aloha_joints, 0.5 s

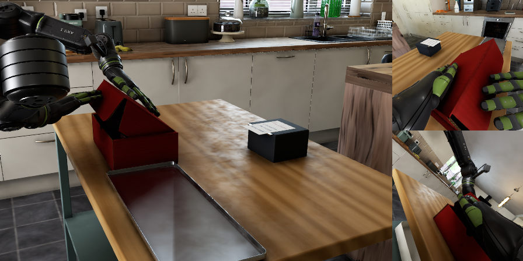R joints 107 34 -122 138 -2 -63 103, 431 5 75, 55 28 -79, 58 54 60, 30, tips 55 104 74, 26 144 97, 4 154 102, -17 146 95, -40 123 85. L joints 112 27 -123 74 -24 46 165, 544 40 91, -39 -35 -85, -73 68 6, 31, tips 55 -104 74, 27 -145 96, 5 -155 100, -18 -147 95, -40 -125 83. Torso joints 348. Base. Camera 247 -1030 403, 43 85 -31, 90 -45 1
[1.956, 0.470, -2.152, 1.291, -0.421, 0.809, 2.886, 0.32, 0.055, -0.104, 0.074, 0.027, -0.145, 0.096, 0.005, -0.155, 0.100, -0.018, -0.147, 0.095, -0.040, -0.125, 0.083, 1.867, 0.587, -2.129, 2.407, -0.040, -1.100, 1.799, 0.31, 0.055, 0.104, 0.074, 0.026, 0.144, 0.097, 0.004, 0.154, 0.102, -0.017, 0.146, 0.095, -0.040, 0.123, 0.085, 0.348, 0.000, 0.000, 0.000]

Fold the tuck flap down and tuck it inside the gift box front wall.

[1.953, 0.470, -2.159, 1.297, -0.423, 0.816, 2.890, 0.28, 0.055, -0.104, 0.074, 0.027, -0.143, 0.098, 0.005, -0.150, 0.104, -0.017, -0.142, 0.101, -0.039, -0.120, 0.087, 1.822, 0.591, -2.135, 2.357, -0.041, -1.034, 1.806, 0.31, 0.055, 0.104, 0.074, 0.026, 0.143, 0.097, 0.004, 0.155, 0.101, -0.018, 0.143, 0.099, -0.039, 0.121, 0.087, 0.348, 0.000, 0.000, 0.000]
